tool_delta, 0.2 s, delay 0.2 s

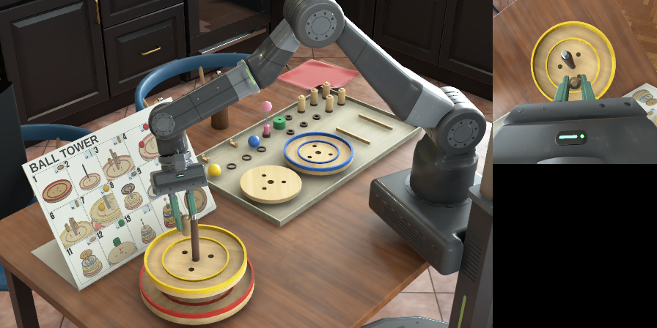R -135 1003 1304, 15 89 -42, -95 1 -33, 21. Base. Camera 1152, 0 55 84, 100 1 0

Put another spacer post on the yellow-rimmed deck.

R495510530500501498479 B500500500
